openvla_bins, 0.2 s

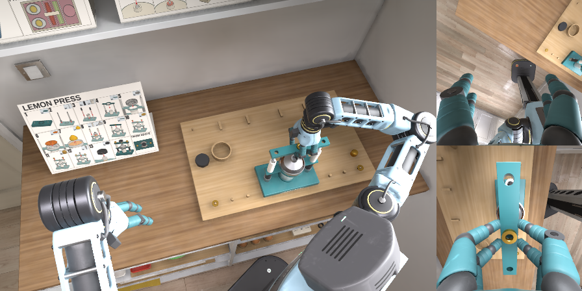R 261 4 1043, 0 45 89, 24 86 -44, 22, tips 18 -19 130, 19 19 130, -19 19 130, -19 -19 130. L -203 182 650, 0 46 89, 72 -61 32, 112, tips 19 66 131, 19 -66 131, -19 -66 131, -19 66 131. Base. Camera 2047, 0 -46 -89

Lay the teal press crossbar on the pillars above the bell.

128 128 129 128 128 128 15 128 128 128 128 128 128 128 128 128 128 128 128 128 128 128 128 128 128 255 128 128 128 128 128 128 128 128 128 128 128 128 128 128 128
